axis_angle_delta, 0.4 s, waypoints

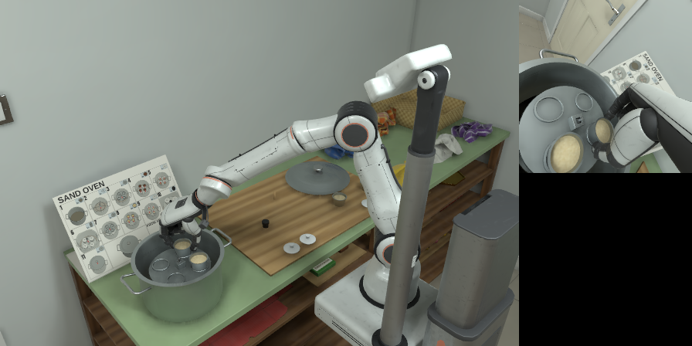R 569 377 150, 11 -11 -99, 77 63 1, 27, tips 21 33 176, 22 100 178, 9 64 89, -15 61 80, -31 59 72. Base. Camera -504 925 1110, 67 -54 -51, -64 -77 -2

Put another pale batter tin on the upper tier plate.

position: 0.1 0.1 -0.2; rotation: 0.00 -0.94 0.34 0.1; gripper: 3.1; thumb: 0.0 -0.3 0.0; index: 0.0 0.3 0.0; middle: 0.0 -0.1 0.0; ring: 0.0 0.0 0.0; little: 0.1 0.0 0.0
base: 0.0 0.0 0.0
